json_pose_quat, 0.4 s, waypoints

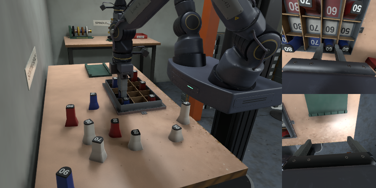R 341 -401 182, 0 0 -100, -1 -100 0, 110. L 443 6 47, 0 0 -100, 0 100 0, 33. Base. Camera 644 700 364, -34 -85 -41, -93 35 5
{"right": {"position": [0.341, -0.401, 0.182], "rotation": [0.000, 1.000, -0.003, 0.001], "gripper": 0.110}, "left": {"position": [0.443, 0.006, 0.047], "rotation": [0.000, 0.001, 1.000, 0.001], "gripper": 0.033}, "base": [0.000, 0.000, 0.000]}

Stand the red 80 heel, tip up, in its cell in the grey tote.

{"right": {"rotation": [0.001, 1.000, -0.004, -0.001]}, "left": {"position": [0.443, 0.007, 0.068], "rotation": [-0.003, 0.002, 1.000, 0.000]}}
